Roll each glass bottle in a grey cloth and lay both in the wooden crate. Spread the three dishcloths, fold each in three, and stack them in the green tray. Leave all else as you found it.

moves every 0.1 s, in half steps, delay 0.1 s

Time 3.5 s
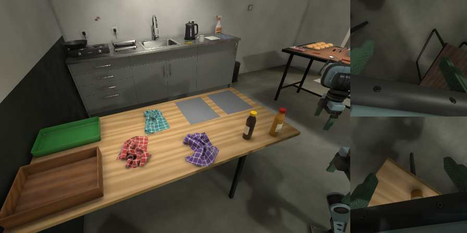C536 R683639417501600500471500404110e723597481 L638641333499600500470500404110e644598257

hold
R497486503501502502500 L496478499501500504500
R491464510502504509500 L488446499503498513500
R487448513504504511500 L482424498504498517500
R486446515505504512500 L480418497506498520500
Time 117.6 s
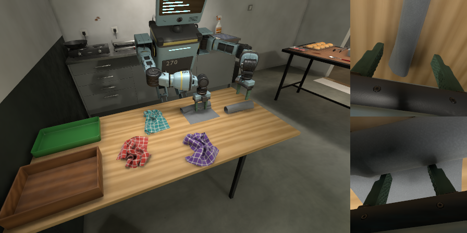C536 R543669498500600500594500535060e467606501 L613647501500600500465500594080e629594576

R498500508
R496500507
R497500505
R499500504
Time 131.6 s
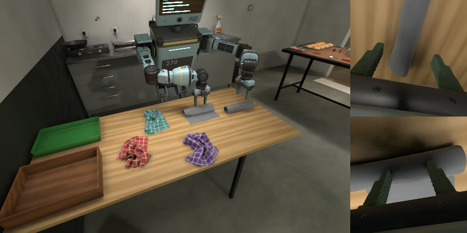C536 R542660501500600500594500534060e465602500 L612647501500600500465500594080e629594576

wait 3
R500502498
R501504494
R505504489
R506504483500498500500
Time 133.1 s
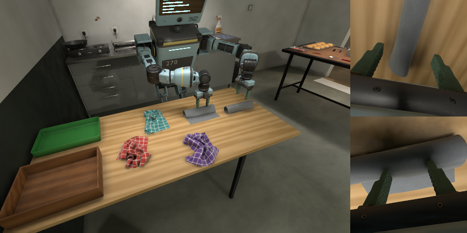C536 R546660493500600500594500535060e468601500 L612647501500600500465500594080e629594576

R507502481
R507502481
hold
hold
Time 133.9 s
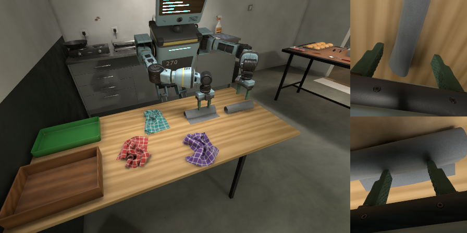C536 R547660488500600500594500535060e471600501 L612647501500600500465500594080e629594576

R497488505
R494492515
R492498523
R490500526
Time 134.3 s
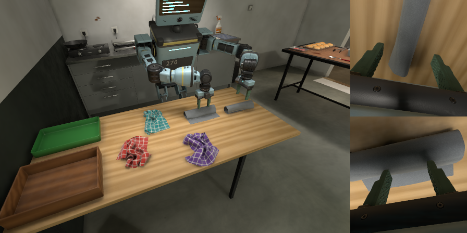C536 R546658491500600500594500535060e470599501 L613647501500600500465500594080e629594576

R490500524
R494500515
R499502506
hold
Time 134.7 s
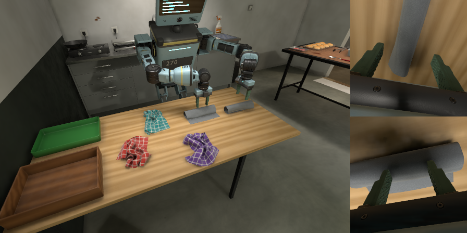C536 R545658495500600500594500535060e468600500 L612647501500600500465500594080e629594576

hold
hold
R499498504
R499500506
R499502504
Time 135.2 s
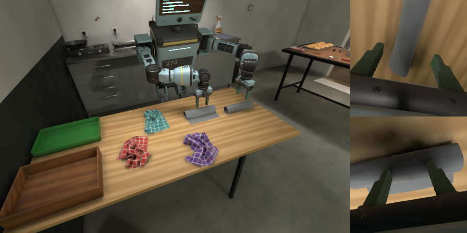C536 R545658495500600500594500535060e467600500 L613647501500600500465500594080e629594576

R500506502
R500506500
R500506500
R500506500
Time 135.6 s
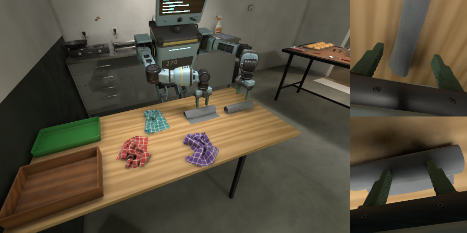C536 R545659496500600500594500535060e467600500 L613647501500600500465500594080e629594576

R500508500
R500508500
R500506500
R500500500
hold
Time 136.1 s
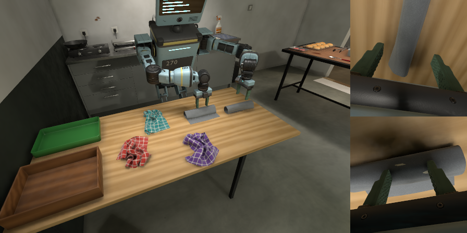C536 R545660496500600500594500535060e467601500 L612647501500600500465500594080e629594576

hold
hold
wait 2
R498502500500502500500
R499504496
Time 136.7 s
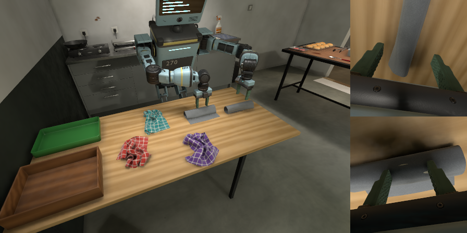C536 R545660496500600500594500535060e467601500 L612647501500600500465500594080e629594576

R502504490
R504504484
R505504481
R507504481
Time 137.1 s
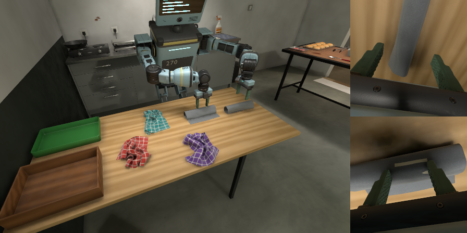C536 R545660494500600500594500534060e468601500 L612647501500600500465500594080e629594576

R506504483
R506504483
R507504481
R507504481
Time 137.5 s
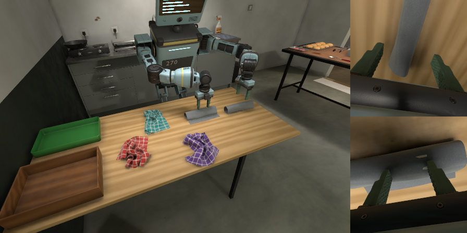C536 R547660490500600500594500534060e470600501 L612647501500600500465500594080e629594576

R507504481
R507504481
R507504481500500500500
R505504481
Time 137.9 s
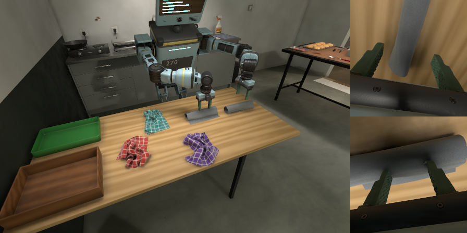C536 R548660486500600500594500534059e472600502 L612647501500600500465500594080e629594576

R507504481
R506504483
R503504488
hold
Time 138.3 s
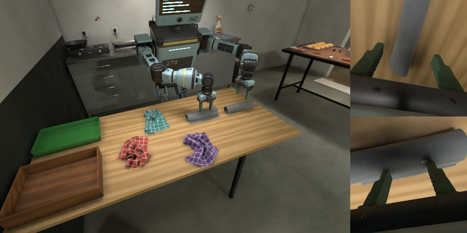C536 R549660482500600500594500534060e475599503 L612647501500600500465500594080e629594576

hold
hold
R500498500
R500494500
R500490502
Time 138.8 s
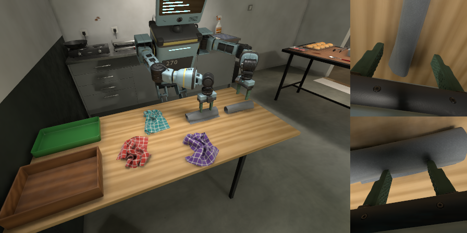C536 R549660482500600500594500534060e475599503 L613647501500600500465500594080e629594576

R498488508
R494492515
R491498522
R490502526
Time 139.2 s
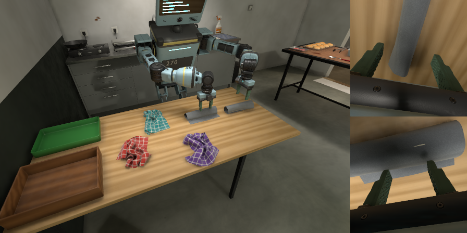C536 R549658484500600500594500534060e474598502 L613647501500600500465500594080e629594576

R492502527
R494500517
hold
hold
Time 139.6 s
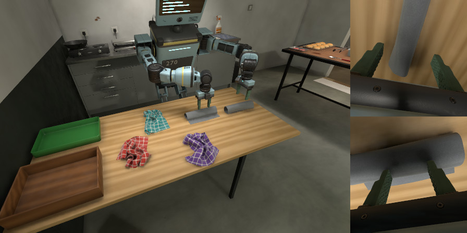C536 R547658489500600500594500534060e470599501 L613647501500600500465500594080e629594576

hold
R500500502
R499500506
R496500509
R495500511
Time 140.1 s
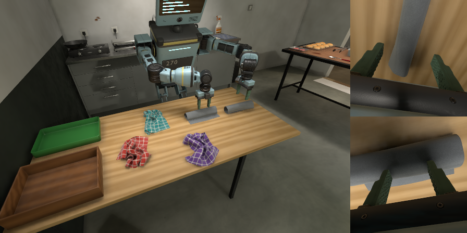C536 R547658489500600500594500534060e470599501 L613647501500600500465500594080e629594576

R495500511
R497500512
R498500510
R498500510
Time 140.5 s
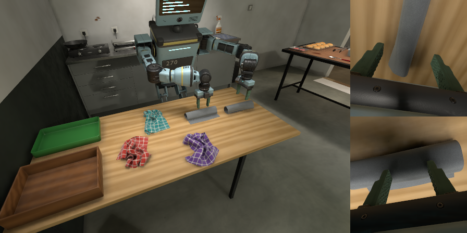C536 R546658492500600500594500534060e469599500 L613647501500600500465500594080e629594576

R497504505
R500506502
R500506500
R500506500
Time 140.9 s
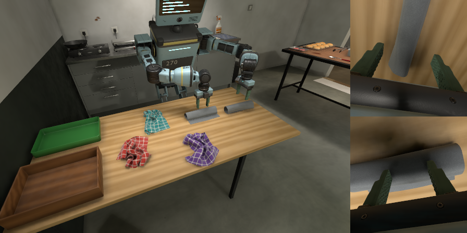C536 R545659493500600500594500534060e468600500 L612647501500600500465500594080e629594576

R500506500
R500506500
R500506500
R500506500
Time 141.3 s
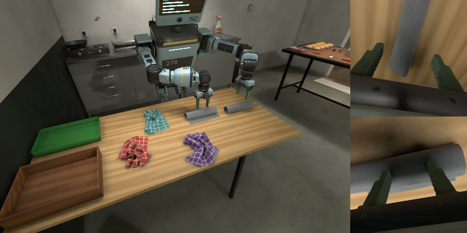C536 R545660493500600500594500534060e468600500 L612647501500600500465500594080e629594576

hold
hold
R502504499
R503506495
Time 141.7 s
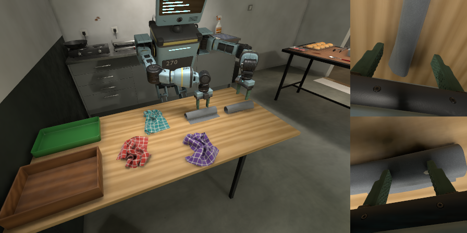C536 R545661493500600500594500534060e468601500 L612647501500600500465500594080e629594576

R505506489
R506506483
R507504481
R507506479
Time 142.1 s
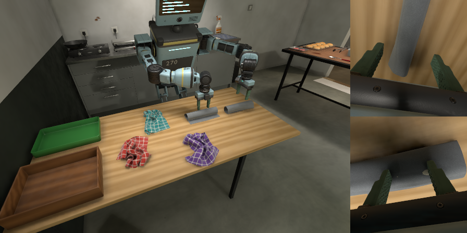C536 R547661490500600500594500534060e470601501 L612647501500600500465500594080e629594576

R507506479
R507508479
R507510479
R507510481
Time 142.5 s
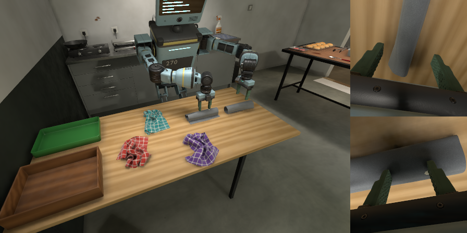C536 R548660486500600500594500534060e472600502 L612647501500600500465500594080e629594576

R507510481
R507510481
R507510481
R505510481
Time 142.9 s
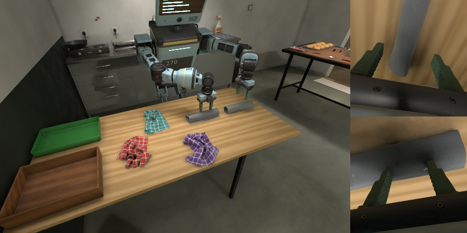C536 R550660482501600500594499534059e475599503 L612647501500600500465500594080e629594576

R507510481
R507510481
hold
hold
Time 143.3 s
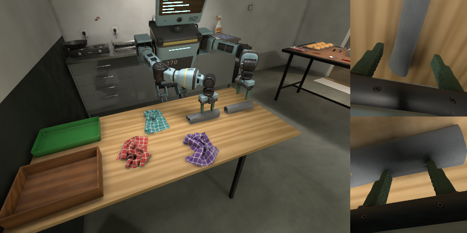C536 R551660478501600500594499534059e478599504 L612647501500600500465500594080e629594576

R498510500
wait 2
R498504500
R500498500
R500492502
R498488508
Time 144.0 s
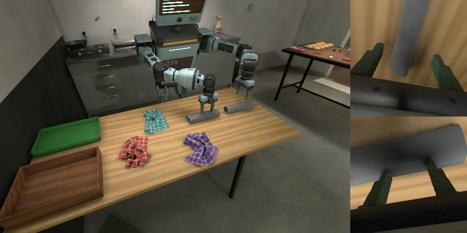C536 R551660478500600500594500534060e478598504 L613647501500600500465500594080e629594576

R494490517
R490496524
R489500528
R489502528
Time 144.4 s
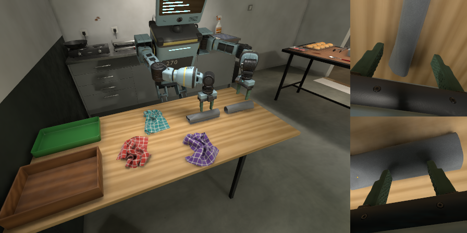C536 R549658482500600500594500534060e475598503 L613647501500600500465500594080e629594576

R493502519
hold
R500500500
hold
R500498500500502500528 L500502500500500500508
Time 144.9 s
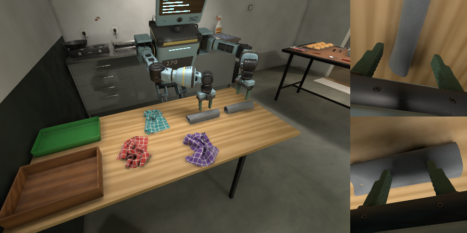C536 R548658485500600500594500534060e473598502 L613647501500600500465500594080e629594576

R499492498500514500500 L500504500500500502500
R498484493500526500500 L500510498499500506500
R498480493500534500500 L502512499496500507500
R498482493502536500500 L502512499497500505500
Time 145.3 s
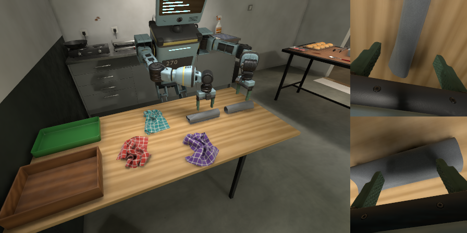C536 R548657485500600500597500525088e473598501 L613648501498600500465499594088e630594577

R499490494502536499500 L500508498499500506500
R499498496505534497500 L499508498499500506500
R497502495505534497500 L500508498
R497502495505534497500 L500506500499500504500
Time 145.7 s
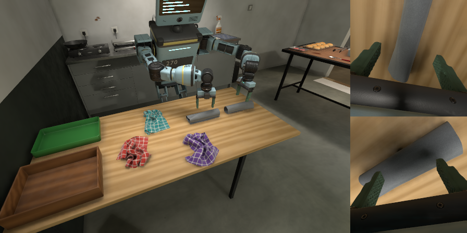C536 R548654483501600502600499498088e472597501 L613650500494600498465499594088e630596578

R499502496505534495500 L500506500499500504500
R499502496505534495500 L500508498497500503500
R499502498505534497500 L500506498497500503500
R499502498505534497500 L500506500499500504500
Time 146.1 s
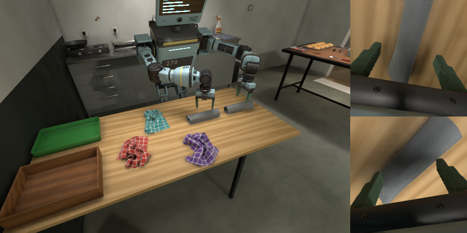C536 R547655482505600505596497472088e470598501 L613652500491600497465500594088e630597578

R499500496505534497500 L500506500499500504500
R497500495505534497500 L500508500499500504500
R497502495505534497500 L500508498499500504500
R499504496505534495500 L500508498499500504500
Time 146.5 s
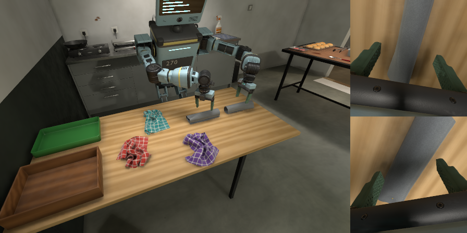C536 R547655482508599507586497449088e469599500 L613653500488599496465500594088e630598579

R499502496505534495500 L500506500497500503500
R499502496505534497500 L500506500497500503500
R499500494505534497500 L500506498499500504500
R499500494505534497500 L500506498499500506500
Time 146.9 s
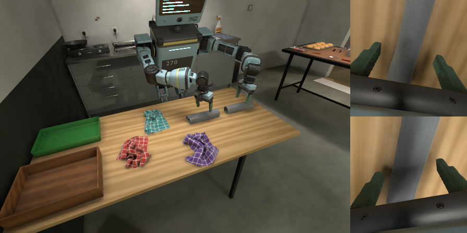C536 R547655481513599508569497428088e466601500 L613654500485599495465500594088e631599580

R498502493505536497500 L500506500
R499502496505534497500 L500506500499500504500
R499502496505534497500 L500506500499500504500
R499502496505532497500 L500506498499500504500
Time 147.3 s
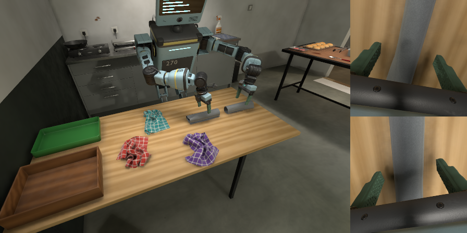C536 R546655479517598508548499412088e464602499 L613656500482598494465499594088e631600580

R499502498503520497500
hold
L500500500
hold
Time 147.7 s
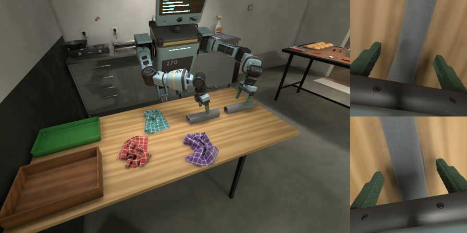C536 R546656479520598507534500406088e462603499 L613656499480598494465499594088e631600580

R500502500 L500504500
R502514500 L498514501
R506528501 L494524501
R508534502 L492530500
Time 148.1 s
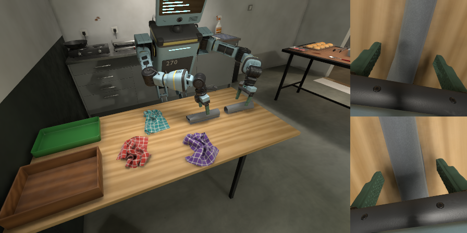C536 R547658479520598507534500406088e462604499 L613658500480598494465499594088e630601580

R508534502 L493532502
R506534501 L493532502
R506532501 L492530500
R507534504 L492530500
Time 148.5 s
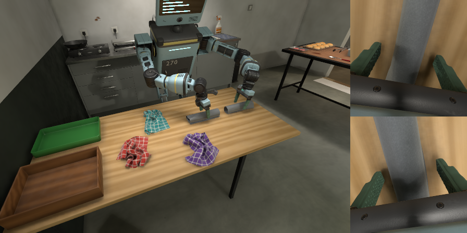C536 R548665479520598507535500406088e464607501 L611665500480598494465499594088e630604580

R507532504 L494528501
R504520501 L496518501
hold
hold
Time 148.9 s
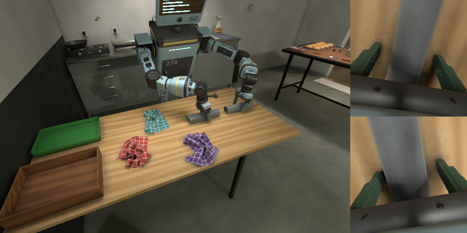C536 R549670480520598507535500406088e466610502 L610670500480598494465499594088e629606580

R500500500500500500490 L500500500500500500490
R500500500
hold
hold
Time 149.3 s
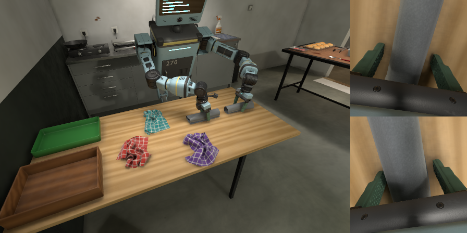C536 R549670480520598507535500406078e466610502 L610670500480598494465499594078e629606580

R500500500500500500489 L500500500500500500489
hold
R500500500500500500489 L500500500500500500489
hold
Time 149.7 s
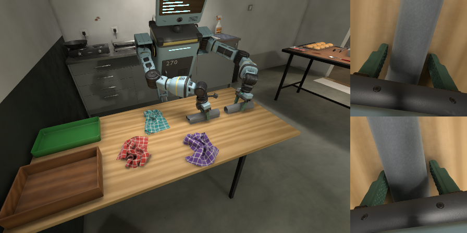C536 R549670480520598507535500406060e466610502 L610670500480598494465499594060e629606580

R500500500500500500495 L500500500500500500494
hold
R500500500500500500497
hold
